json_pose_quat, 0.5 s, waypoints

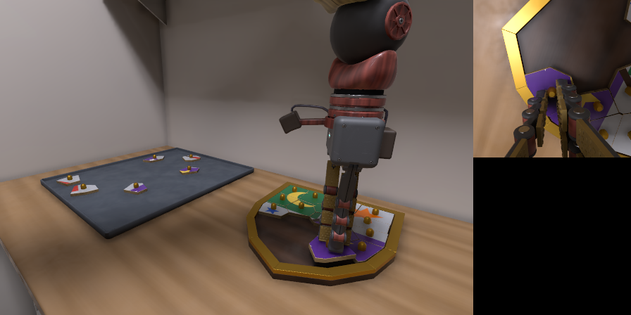R 474 -476 50, 0 0 -100, 99 13 0, 11. Base. Camera 127 -460 265, 88 37 -29, 39 -92 1
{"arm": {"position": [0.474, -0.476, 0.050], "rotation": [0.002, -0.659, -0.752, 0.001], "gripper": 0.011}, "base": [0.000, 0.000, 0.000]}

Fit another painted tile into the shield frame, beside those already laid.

{"arm": {"position": [0.474, -0.477, 0.040], "rotation": [0.002, -0.657, -0.754, 0.001], "gripper": 0.000}}
